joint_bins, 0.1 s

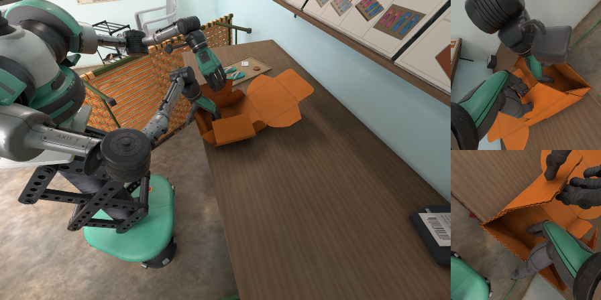R joints 74 20 -79 93 52 -82 57, 487 27 834, -28 -7 -96, 93 23 -29, 96, tips 15 -12 123, 21 104 125, 4 106 125, -12 107 122, -28 104 102. L joints 65 37 -49 97 73 -75 -45, 561 93 945, 33 11 -94, -10 99 9, 18, tips 15 -29 124, 21 -62 126, 4 -62 125, -12 -63 122, -27 -65 109. Torso joints 232. Base. Camera 476 -617 1369, 10 66 -75, 98 -20 -4

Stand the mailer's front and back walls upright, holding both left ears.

128 128 128 128 128 128 128 255 128 128 128 128 128 128 128 128 128 128 128 128 128 128 128 128 128 128 128 128 128 128 45 128 128 128 128 128 128 128 128 128 128 128 128 128 128 128 128 128 128 128
